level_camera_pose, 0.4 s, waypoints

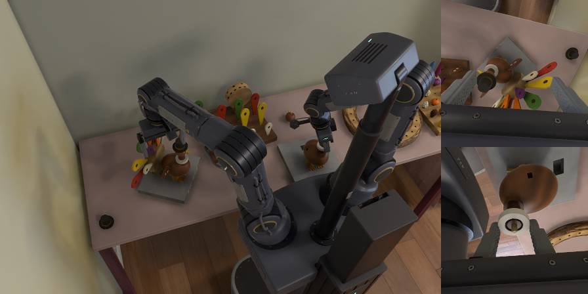R 367 1138 885, 31 95 3, -9 0 100, 43. L -176 978 752, 0 100 0, -91 0 -42, 110. Base. Camera 1318, 0 79 61, 100 0 0
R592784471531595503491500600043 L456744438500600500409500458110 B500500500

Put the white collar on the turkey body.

R592787471531595503491500600033
